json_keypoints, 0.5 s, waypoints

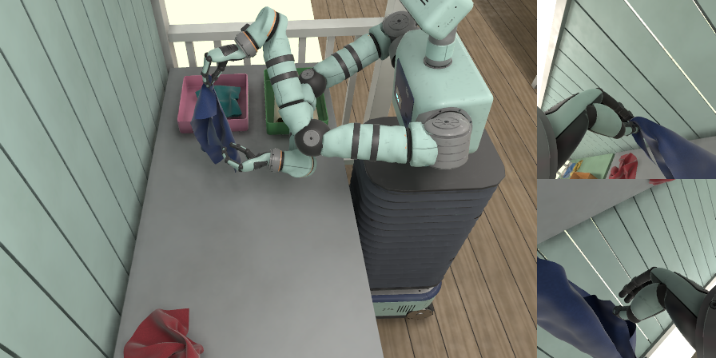R 588 93 224, 74 -63 21, 65 76 0, 16, tips 13 25 105, 18 54 106, 4 54 105. L 628 38 414, 45 16 -88, -77 -44 -47, 0, tips 13 -31 105, 18 -42 105, 3 -40 107. Base. Camera 483 920 1067, 0 -65 -76, -100 2 -2
{"right": {"points": [499.1, 169.4, 198.2, 576.8, 79.8, 223.9, 600.0, 107.1, 223.8], "thumb": [12.6, 25.3, 104.7], "index": [17.6, 53.7, 105.9], "middle": [3.5, 53.6, 105.5]}, "left": {"points": [573.9, 18.3, 519.3, 619.9, 33.1, 409.0, 635.2, 42.0, 418.4], "thumb": [12.6, -30.7, 105.4], "index": [17.7, -41.8, 105.3], "middle": [3.2, -40.4, 106.7]}, "base": [0.0, 0.0, 0.000]}

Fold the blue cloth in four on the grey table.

{"right": {"points": [503.7, 166.2, 198.7, 581.7, 77.0, 224.3, 604.6, 104.0, 224.2], "thumb": [12.7, 25.3, 104.8], "index": [17.6, 53.6, 105.9], "middle": [3.5, 54.3, 105.0]}, "left": {"points": [573.7, 18.1, 519.4, 619.8, 33.0, 409.1, 635.1, 41.8, 418.5], "thumb": [13.6, -46.1, 99.7], "index": [17.2, -33.1, 102.1], "middle": [3.7, -34.3, 103.7]}, "base": [0.1, -0.1, 0.000]}
